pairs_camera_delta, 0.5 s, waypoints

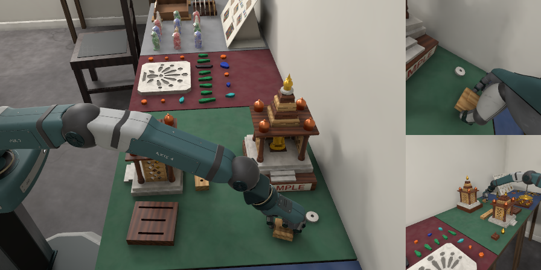R 210 237 844, 6 70 71, 95 17 -25, 29, tips 15 16 124, 15 75 125, 6 44 67. Base. Camera 766, -4 -75 -66

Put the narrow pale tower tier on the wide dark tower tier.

position x=-15 y=-87 z=-60 rotation rx=+0.0 ry=+0.3 rz=+0.2 grip=-15 thumb thumb_x=+1 thumb_y=+14 thumb_z=-2 index index_x=+2 index_y=-14 index_z=-2 middle middle_x=+0 middle_y=+0 middle_z=-3 | base forward=+0 left=+0 turn_left=+0.0
